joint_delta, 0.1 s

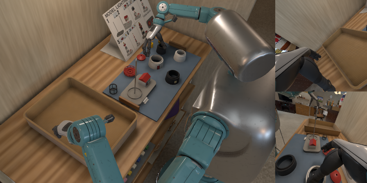R joints 89 53 -82 72 126 -81 -41, 505 -271 130, -43 16 -89, 42 91 -4, 96, tips 15 -11 123, 21 104 125, 4 104 126. L joints 11 82 24 121 78 -83 28, 443 422 247, 0 0 -100, -100 0 0, 96, tips 15 12 123, 21 -106 124, 4 -106 125. Torso joints 251. Base. Camera 85 647 975, 32 -56 -77, -84 -53 4

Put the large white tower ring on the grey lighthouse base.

R456558504543513601577500t500500500i500500500m500500500 L500501499500500501500500 B500500500
